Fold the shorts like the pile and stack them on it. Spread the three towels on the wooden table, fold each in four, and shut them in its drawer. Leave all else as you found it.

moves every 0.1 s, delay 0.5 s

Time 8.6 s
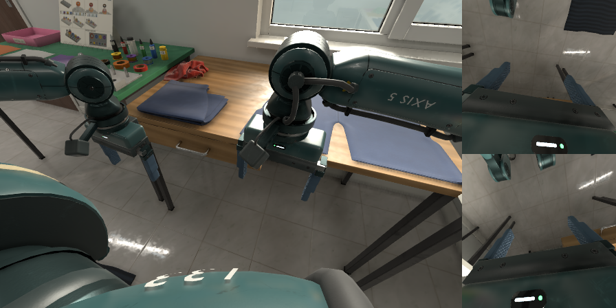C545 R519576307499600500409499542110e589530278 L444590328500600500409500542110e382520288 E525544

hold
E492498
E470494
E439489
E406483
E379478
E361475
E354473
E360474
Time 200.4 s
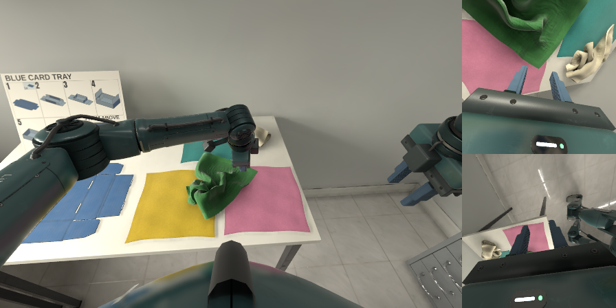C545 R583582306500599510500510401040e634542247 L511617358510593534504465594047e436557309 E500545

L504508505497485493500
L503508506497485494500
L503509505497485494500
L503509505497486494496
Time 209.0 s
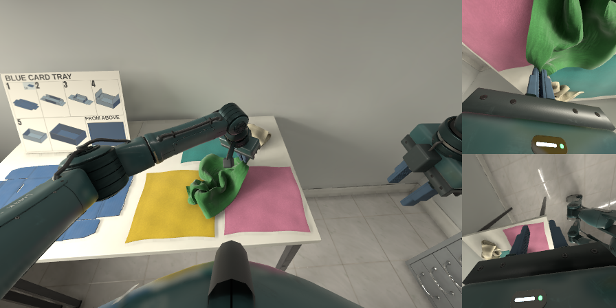C545 R583582306500599510500510401040e634542247 L512620366518594529417499555004e441568306 E500545

L493468495507512509500
L494468495506513509500
L494469496506513509500
L494470496506513508500
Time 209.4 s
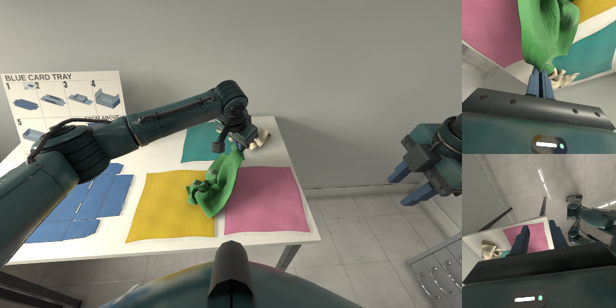C545 R583582306500599510500510401040e634542247 L508604364513593534428485568004e435559309 E500545

L494470496506513508500
L494471496507513509500e495478501
L494472496507513509500e494478500
L494472497506513509500
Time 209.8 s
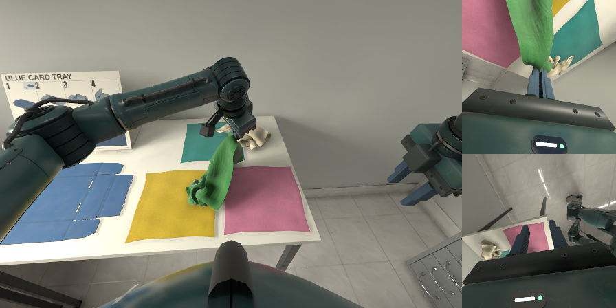C545 R583582306500599510500510401040e634542247 L505590362508591542445469578004e432551310 E500545

L493472497505513509500
L493473497505512509500
L493473497506513509500
L493474498506513509500
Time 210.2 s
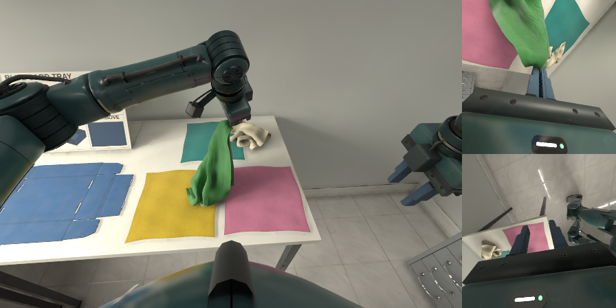C545 R583582306500600510500510400040e634542247 L502576360505587549466455583004e428542310 E500545

L493474498506513509500
L493474497506513509500
L492474497505513509500
L493475498505513509500
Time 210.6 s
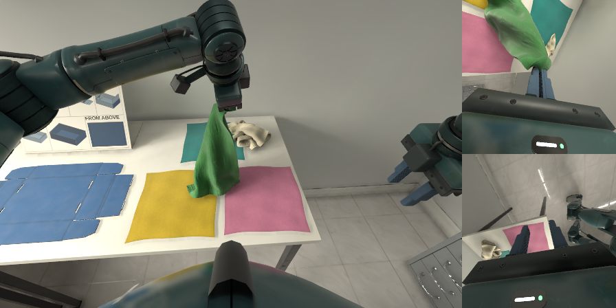C545 R583582306500599510500510401040e634542247 L499564358504583556489445583004e426534310 E500545

L493475498506513509500
L493476498506513509500e490484493
L494477497505513509500
L494478498505513509500
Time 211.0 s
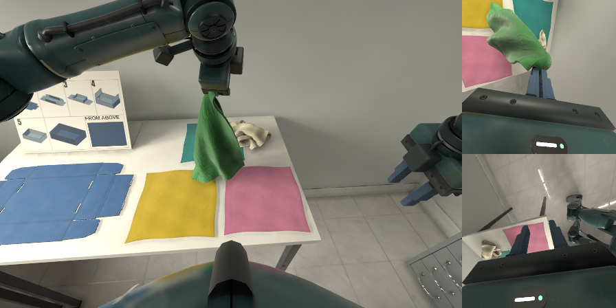C545 R583582306500599510500510401040e634542247 L495553357505578562514438577004e422528308 E500545

L494479498506513509500
L494480498506513509500
L495480498506513509500
L496482498506513509500
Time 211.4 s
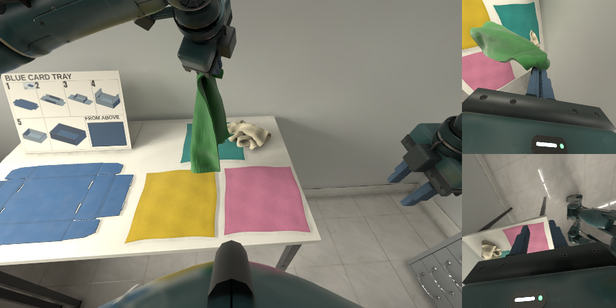C545 R583582306500599510500510401040e634542247 L492542356507574567537436567004e418521306 E500545

L496483498506513509500
L496484498505512510500
L496485499505511512500
L496485499505510512500
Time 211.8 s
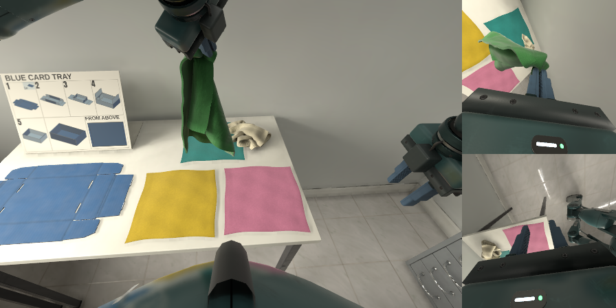C545 R583582306500599510500510401040e634542247 L490533355511569571558437552004e414517303 E500545

L496486498505510512500
L496486498506511512500
L497487499506511512500
L497487499505510512500
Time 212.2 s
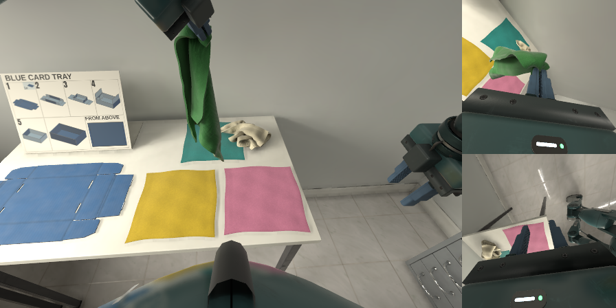C545 R583582306500599510500510401040e634542247 L488525354515565574575444535004e410514300 E500545

L497487498505510512500
L497488498505511512500
L497489499505511512500
L498489499505510511500
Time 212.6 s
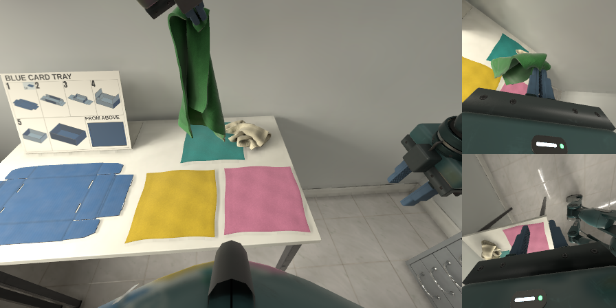C545 R583582306500599510500510401040e634542247 L486519354515562577589457517003e409511298 E500545

L498490499506510511500
L498491499506511512500
L498492499505510512500e495494494
L499494499504508509500
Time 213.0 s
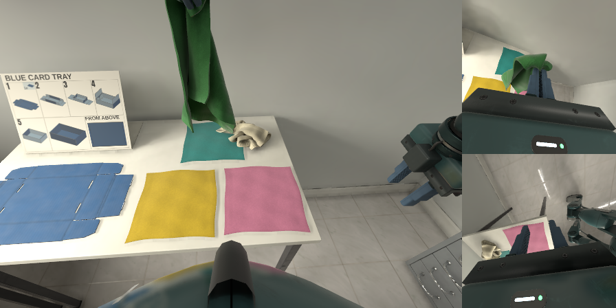C545 R583582306500599510500510401040e634542247 L485514353517559579596474499003e407508296 E500545

L499496499503506506500
L500498500
L500499500500501501500
hold
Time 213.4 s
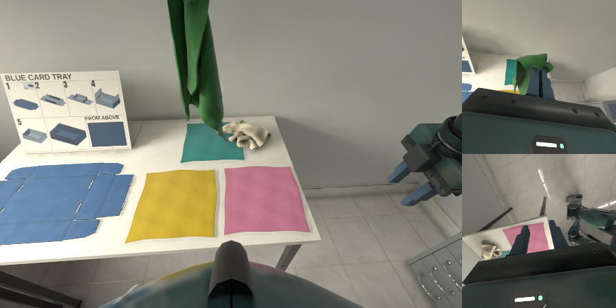C545 R583582306500599510500510401040e634542247 L484510353519556581598492482003e405507294 E500545

hold
hold
hold
hold
